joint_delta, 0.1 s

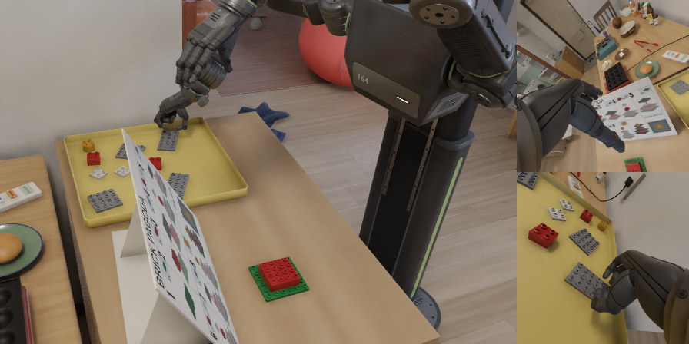R joints 56 88 -92 116 26 -56 98, 408 -454 41, 0 0 -100, 78 -63 0, 12, tips 14 22 91, 14 56 91, 5 36 62, -8 34 55, -18 33 50. L joints 133 2 -115 75 -78 68 -110, 565 -63 412, 0 0 -100, -100 0 0, 81, tips 13 10 103, 18 -89 104, 3 -90 105, -11 -90 102, -24 -88 86. Torso joints 683. Base. Camera 1047 652 828, -53 -61 -58, -79 61 8

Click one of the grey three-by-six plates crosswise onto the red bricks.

R493488495485489507510499t500500500i500500500m500500500r500500500l500500499 L500500500500500500500500 B500500500
